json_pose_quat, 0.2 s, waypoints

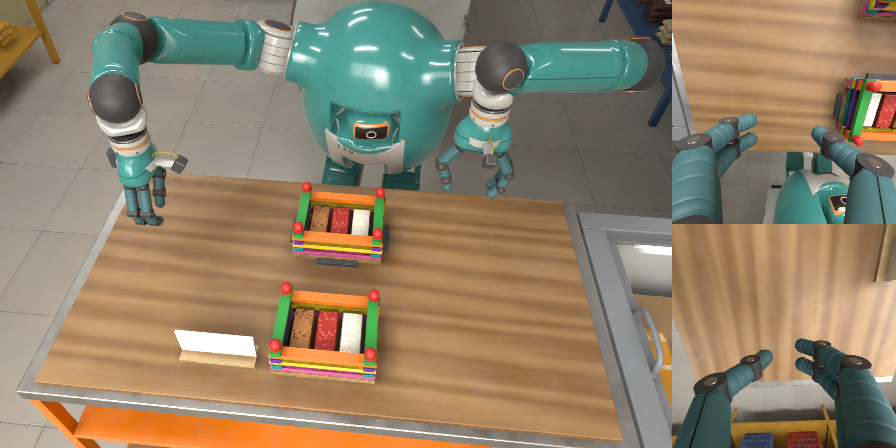R 580 -300 152, 0 0 -100, 99 13 0, 24, tips 0 -21 145, 12 20 147, -12 20 146. L 426 240 188, 1 0 -100, 12 -99 0, 60, tips 0 39 145, 12 -37 146, -12 -38 146. Base. Camera 1143 159 839, -65 -15 -74, -23 97 0
{"right": {"position": [0.580, -0.300, 0.152], "rotation": [0.001, -0.659, -0.752, 0.001], "gripper": 0.024, "thumb": [0.000, -0.021, 0.145], "index": [0.012, 0.020, 0.147], "middle": [-0.012, 0.020, 0.146]}, "left": {"position": [0.426, 0.240, 0.188], "rotation": [0.001, -0.998, -0.059, -0.004], "gripper": 0.060, "thumb": [0.000, 0.039, 0.145], "index": [0.012, -0.037, 0.146], "middle": [-0.012, -0.038, 0.146]}, "base": [0.000, 0.000, 0.000]}

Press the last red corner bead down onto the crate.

{"done": true}
